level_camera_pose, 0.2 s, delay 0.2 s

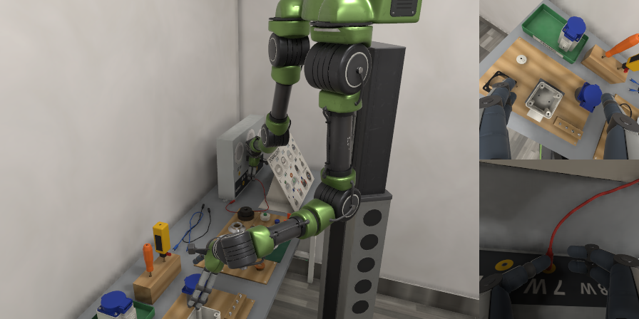R 55 870 1846, -11 99 1, -19 -1 -98, 22, tips 0 -20 129, 12 19 131, -12 20 131. L -133 710 840, -53 84 13, -7 -19 98, 126, tips 0 75 145, 12 -74 147, -12 -74 147. Base. Camera 921, -1 38 93, 100 2 0
R514718711489599501481499402022t500500500i500500500m500500500 L467677460447584513493481598126t500500500i500500500m500500500 B500500500

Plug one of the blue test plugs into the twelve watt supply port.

R510713683493599492501492400022 L467678460447584513493481598126
